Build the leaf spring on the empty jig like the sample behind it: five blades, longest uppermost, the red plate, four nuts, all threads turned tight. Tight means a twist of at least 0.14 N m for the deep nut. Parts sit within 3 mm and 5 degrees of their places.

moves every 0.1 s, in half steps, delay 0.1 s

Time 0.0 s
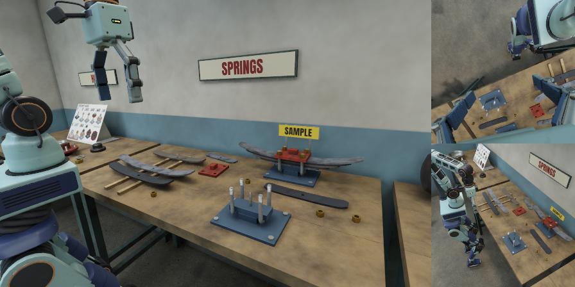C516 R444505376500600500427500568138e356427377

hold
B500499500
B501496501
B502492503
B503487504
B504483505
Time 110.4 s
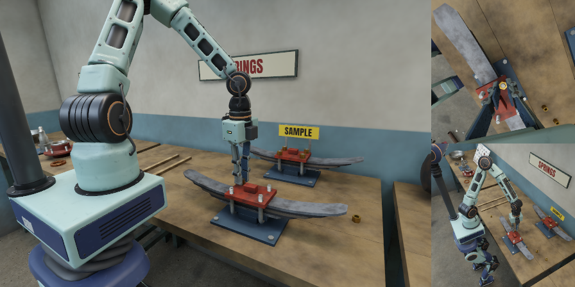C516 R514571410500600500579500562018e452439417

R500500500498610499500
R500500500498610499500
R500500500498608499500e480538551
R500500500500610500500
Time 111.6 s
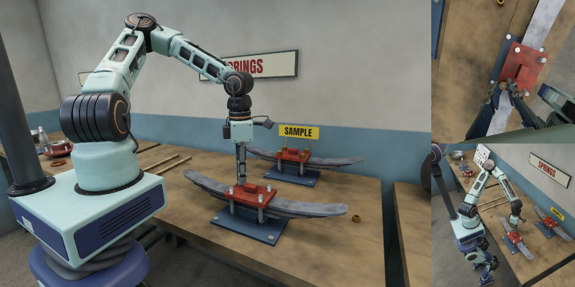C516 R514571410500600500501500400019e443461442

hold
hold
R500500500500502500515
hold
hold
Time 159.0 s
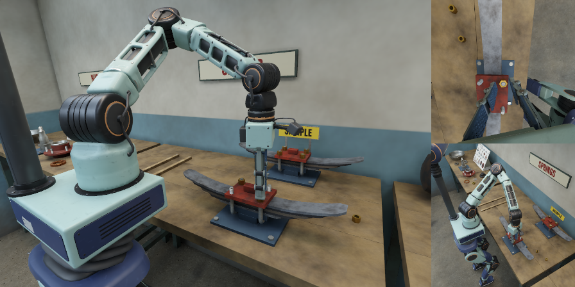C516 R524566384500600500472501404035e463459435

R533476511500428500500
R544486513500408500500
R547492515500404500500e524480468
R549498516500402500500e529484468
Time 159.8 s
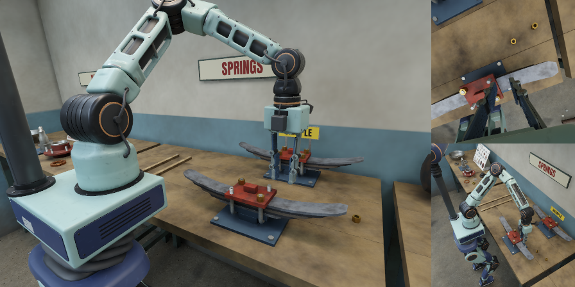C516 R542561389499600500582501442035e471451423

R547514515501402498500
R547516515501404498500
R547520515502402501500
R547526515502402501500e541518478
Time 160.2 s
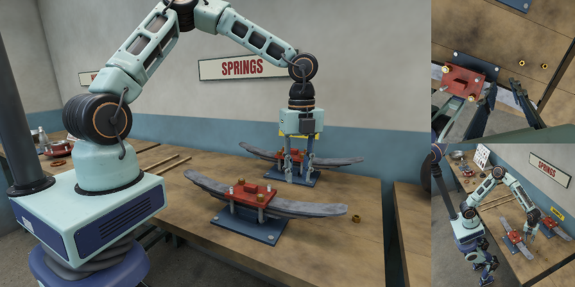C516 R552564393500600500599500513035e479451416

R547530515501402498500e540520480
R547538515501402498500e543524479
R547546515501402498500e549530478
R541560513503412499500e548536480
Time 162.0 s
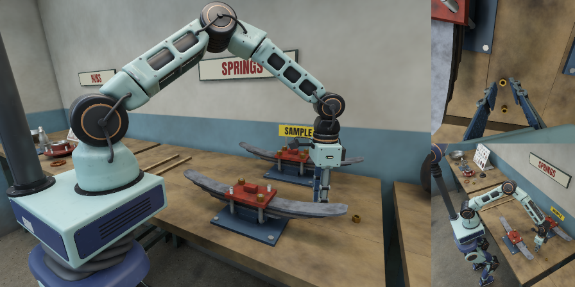C516 R571587398500600500518500598035e500467408

R504522498500546500500
R502532497499530502500
R501534498500512500500
R500528500
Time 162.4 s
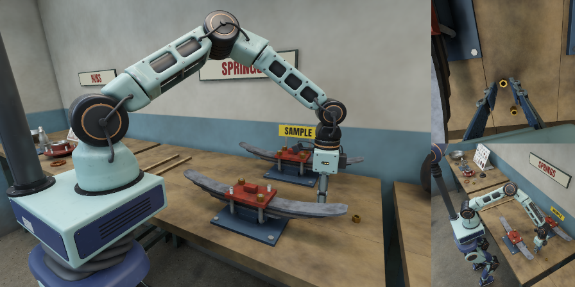C516 R572593398499600500543500590035e502471410

R499518502
R502508501
R500502500
hold
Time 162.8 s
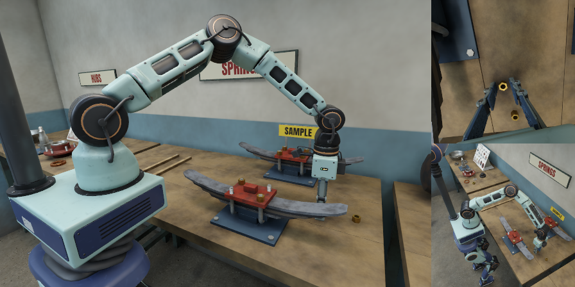C516 R572596398500600500543500590035e503473410

hold
R500500500500500500466
hold
hold
hold
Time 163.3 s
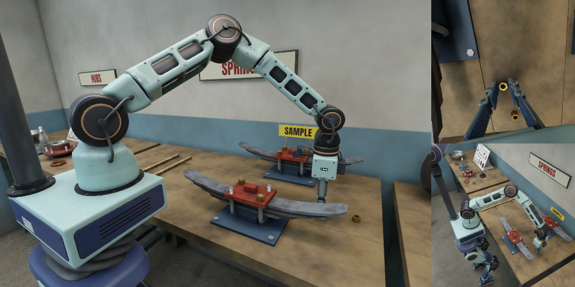C516 R572596398500600500543500590021e503473410

hold
hold
R500494500
R500480500
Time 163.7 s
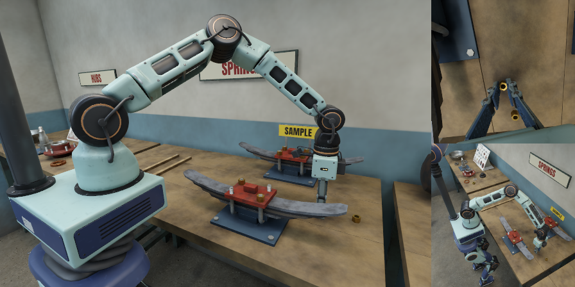C516 R572596398500600500543500590018e503473410

R497458501500494500500
R493436500500486500500
R481420500499468502500
R465414500499446502500
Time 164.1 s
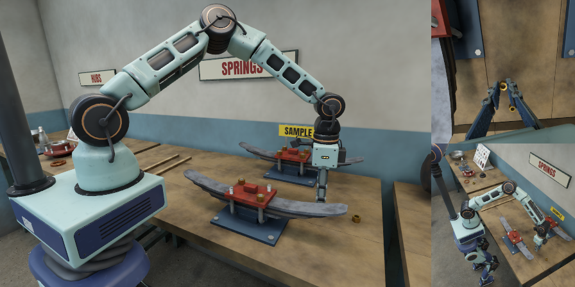C516 R571585398501600500536500593018e500467410

R453422500500428500500e449428480
R444432499502414501500
R440448498499406502500
R440462498499406502500
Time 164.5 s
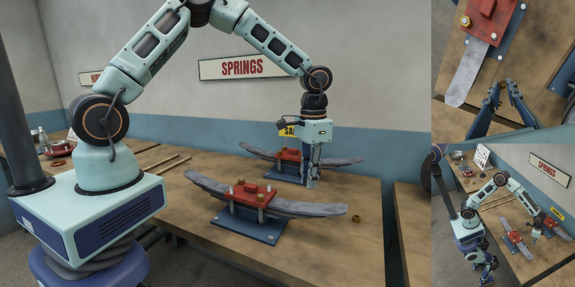C516 R561570398501600501488500599018e488451405

R440468498499406502500
R440474498501408503500
R442480499501408503500
R440484498499406502500
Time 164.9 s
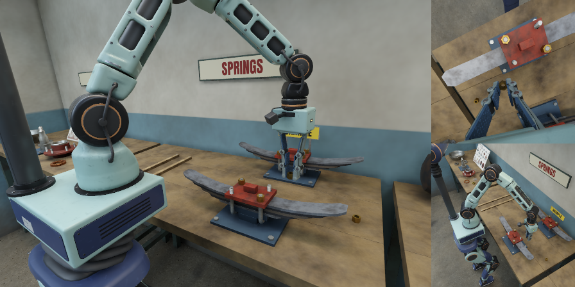C516 R547563397500600500420500560018e478440396

R440486498500406500500
R440490498502404501500
R440492498501406503500
R440494498499406502500
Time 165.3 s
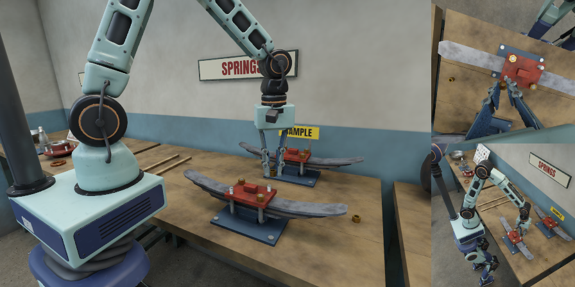C516 R533560397500600500400501493018e469433387

R440496498500406500500
R438500497502406501500
R438502497502406501500
R439502500500406500500
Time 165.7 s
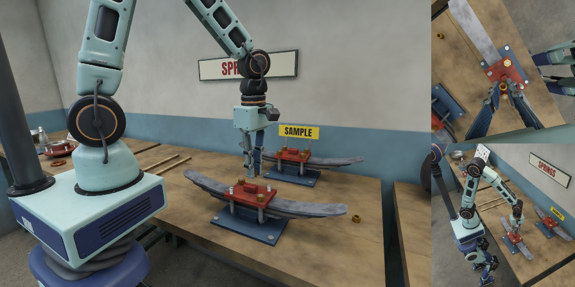C516 R520560396500600500430501429018e461428381

R440504498499410502500
R444506499499414502500
R454508498502428501500
R468506499502450501500
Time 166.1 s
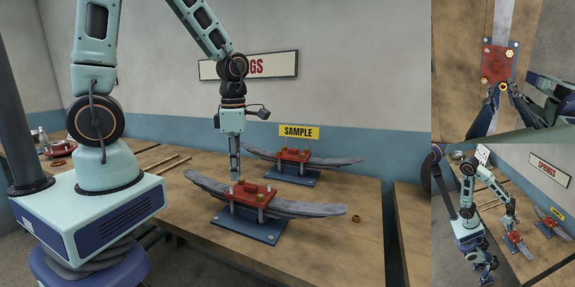C516 R507561396500600500489500401018e453426377

R484504500499474502500
hold
hold
hold
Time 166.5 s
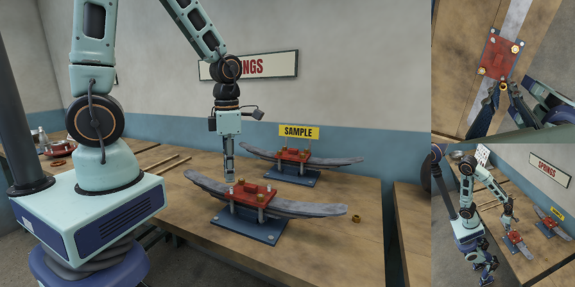C516 R504562396500600500507500400018e451425376

hold
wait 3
R504506500
R509514501
R509522501
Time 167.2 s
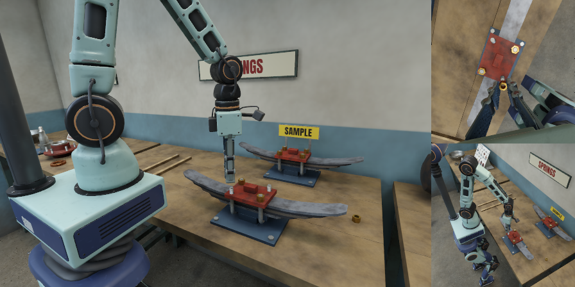C516 R505562396500600500507500400018e451425376

R504526500501500498500
R500524500
R500520500
R500518500
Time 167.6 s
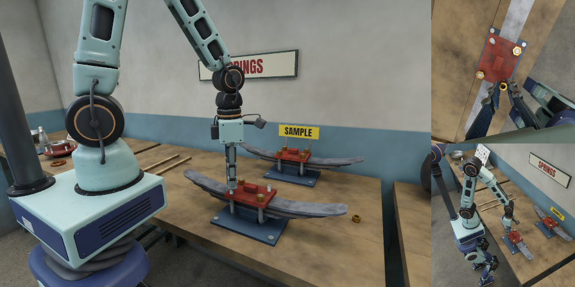C516 R506568396500600500506500400018e457427378

R500514500
R500508500
hold
hold
R502502501500546500500
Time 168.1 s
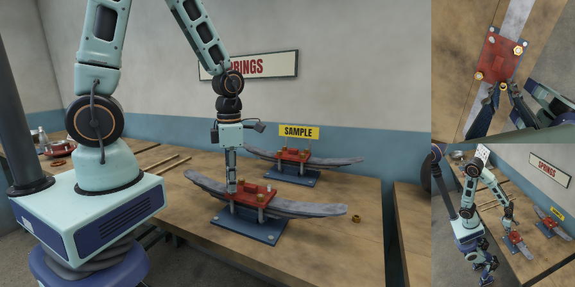C516 R506570396500600500507500400018e459428379

R503504499500592500500
R500504500500608500500
R502504501500610500500e495502520
R502502501500610500500
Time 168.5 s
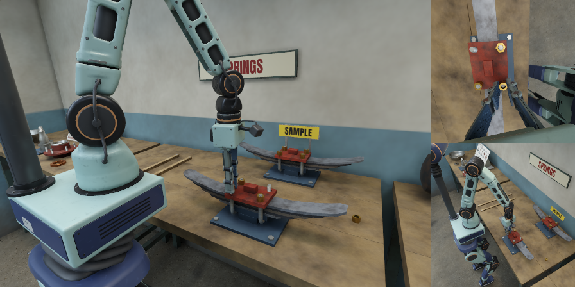C516 R505570396500600500453500412018e458428381

R502502501498612499500
R502502501497612501500
R503502499500614500500
R503502499500612500500
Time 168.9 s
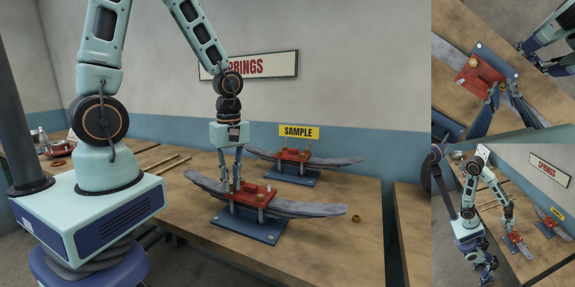C516 R505570396500600500407500464018e457428384

R503502499498612499500
R503502499498610499500
R503502499500612500500
R503502499500612500500
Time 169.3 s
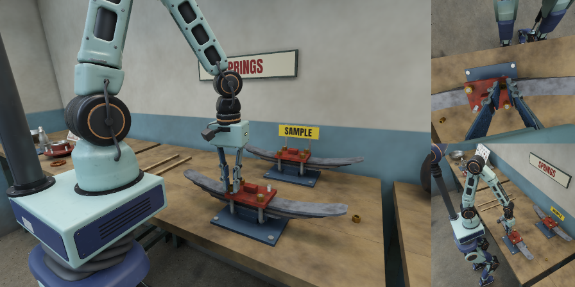C516 R505570396500600500416500555018e456428387

R503502499497612501500
R503502499497610501500e495506532
R503502499498614499500
R503502499498614499500
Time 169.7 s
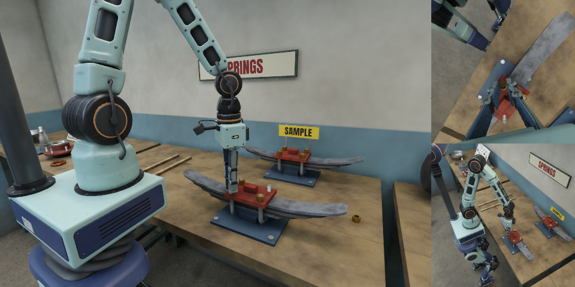C516 R505570396500600500484500599018e455429392

R503502499498612499500
R504502498498610499500
R504502498498612499500
R504502498498614499500e488514547
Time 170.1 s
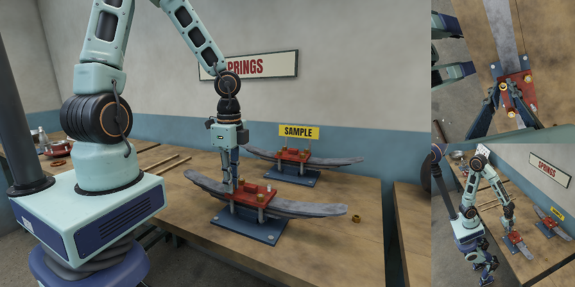C516 R505570397500600501563500578018e453430397

R504502498498612499500
R504502498497610501500
R504502498497612501500
R504502498497612501500
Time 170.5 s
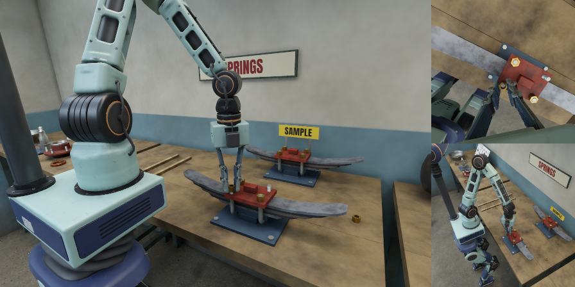C516 R505570397500600501600500504018e450433406

R504502498498612499500
R504502498497612501500
R504502498497610501500
R504502498498612499500
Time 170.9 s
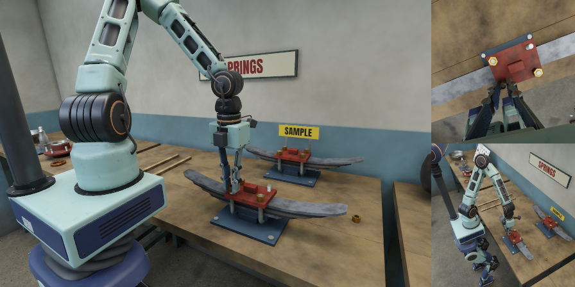C516 R505570397500600501570501429018e447438417

R504502498498606499500
R503502499497566501500
R503502499498522499500
R503502499498504499500
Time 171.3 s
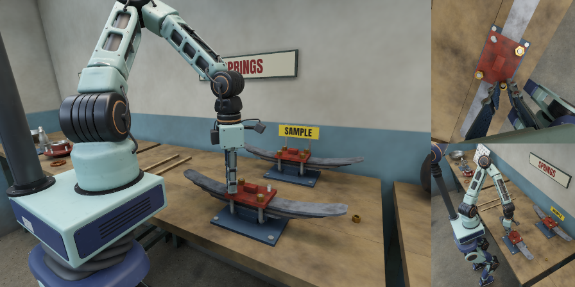C516 R505571397500600501509501400018e445445428

hold
hold
R503502499498500499512
hold
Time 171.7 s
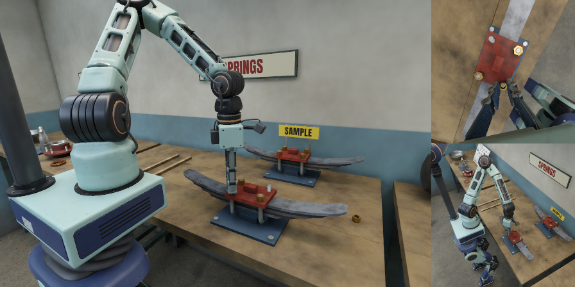C516 R505571397500600501507501400018e445446428

hold
R500500500
R500498500500492500500
R500500500500454500500
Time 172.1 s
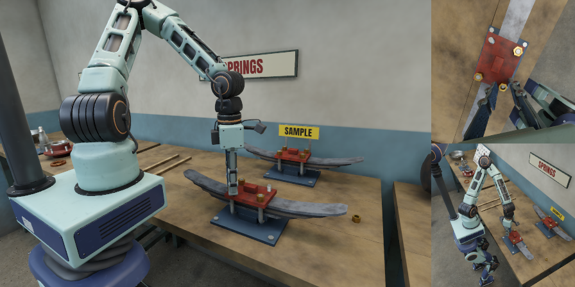C516 R506571396500600500508500400031e445446428

R500500500500412500500
R498498499500394500500
R498498499502392501500
R499500502501390503500
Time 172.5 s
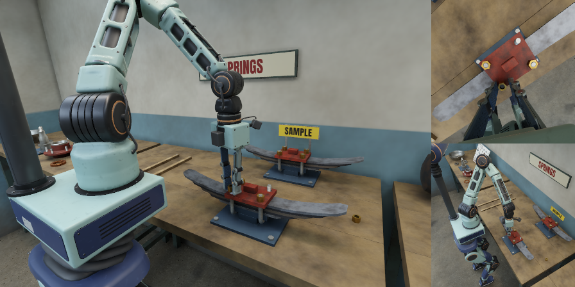C516 R505570396500600500566500425031e446440420

R500500500500390500500
R500498500500392500500
R500498500500390500500
R500498500500390500500
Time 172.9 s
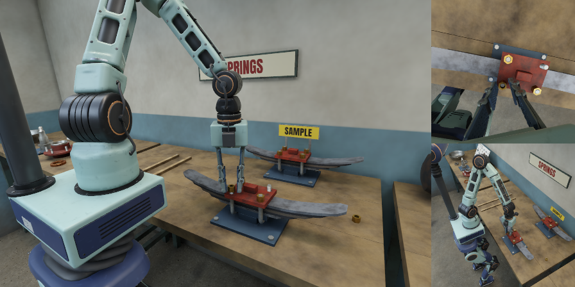C516 R506570396500600500600500499031e450434408

R497500501502390501500
R499500502502388501500
R500498500500392500500e507494474
R500498500500394500500
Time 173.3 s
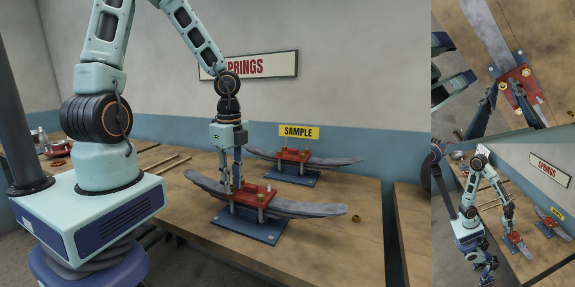C516 R506570396500600500567500574031e452430398

R500500500500392500500
R500500500500392500500
R498498499501390503500
R500498500501388503500
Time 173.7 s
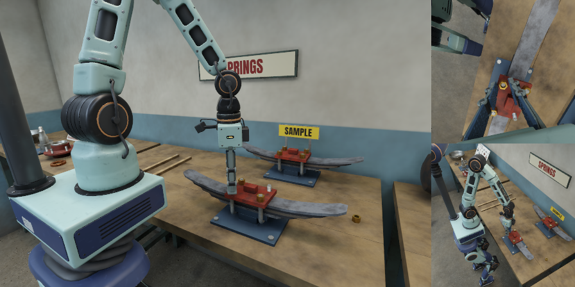C516 R505570396500600500491500600031e454429393

R500500500500390500500
R500500500500392500500
R500498500502392501500
R500500500502392501500
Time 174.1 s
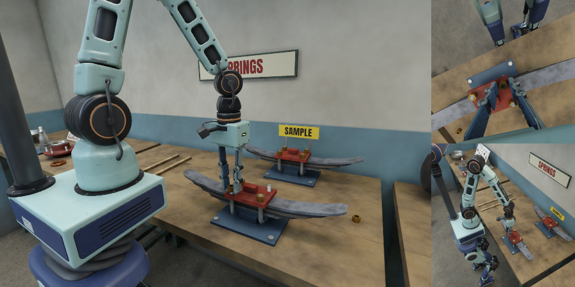C516 R506570396500600500419500559031e456428388

R498500499500390500500
R499500502500390500500
R500498500502392501500
R500498500502390501500
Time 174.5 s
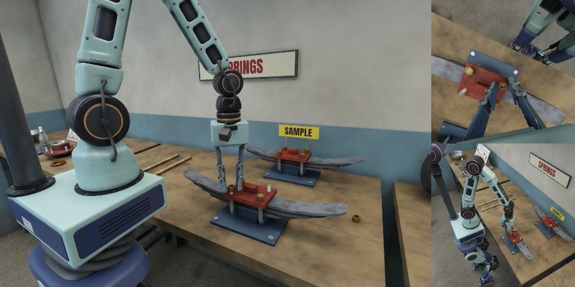C516 R505570396500600500402500480031e457428385

R500498500501390498500
R500500500501388498500
R500500500502392501500
R500500500502390501500
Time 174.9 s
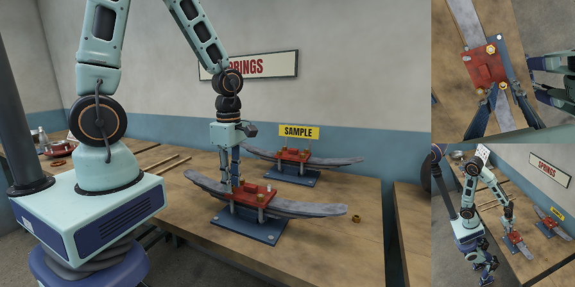C516 R505569396500600500449500414031e457427381

R500498500500398500500
R500498500500438500500e499500502
R500500500500478500500
hold
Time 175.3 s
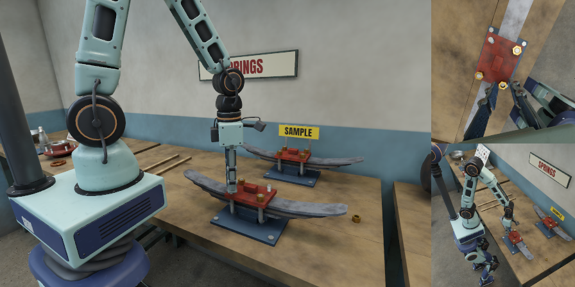C516 R505569396500600500507500400031e458427380

R500500500500500500500
hold
R500500500500500500470
hold
hold
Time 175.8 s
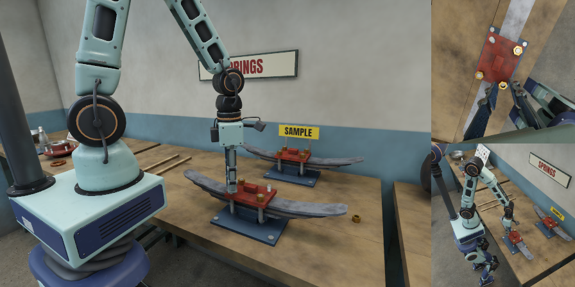C516 R505569396500600500507500400029e458427380

hold
R500500500
hold
R500500500500508500500
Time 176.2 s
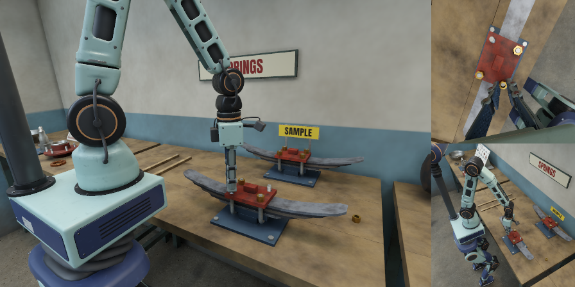C516 R505569396500600500507500400019e458427380

R500500500500548500500
R500500500500588500500
R500500500500606500500
R500500500498610499500
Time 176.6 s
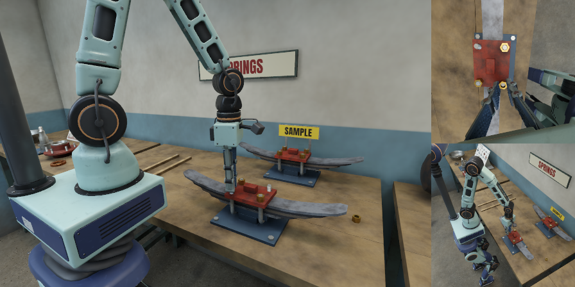C516 R505569396500600500463500407018e457427381

R500500500497610501500
R500500500500610500500
R500500500500610500500
R500502500499612502500
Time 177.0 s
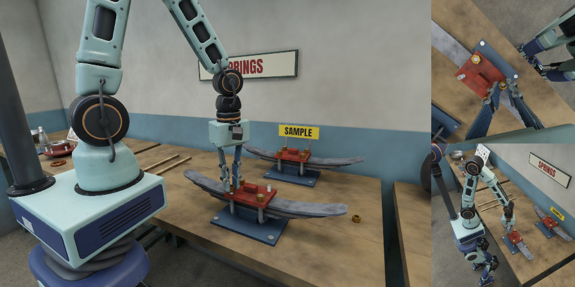C516 R505569396500600500406501466018e456427383

R500500500497610501500
R500500500498608499500
R500502500500608500500
R500502500500610500500
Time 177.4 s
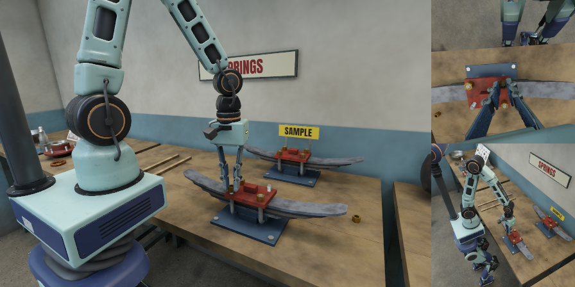C516 R505569396500600500412500547018e455428386

R500502500498610499500
R500502500500612500500
R498502499500610500500e492504525
R498502499498610499500
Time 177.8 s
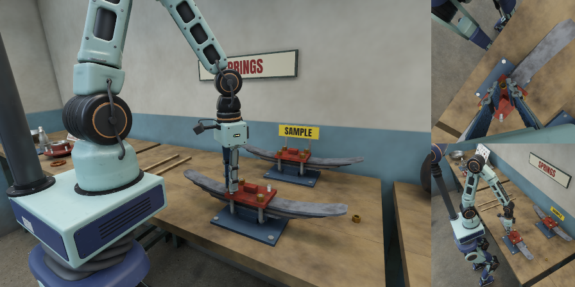C516 R505569396500600500476500597018e455428389

R500502500498610499500
R500502500500610500500
R500502500500608500500
R500502500497610501500
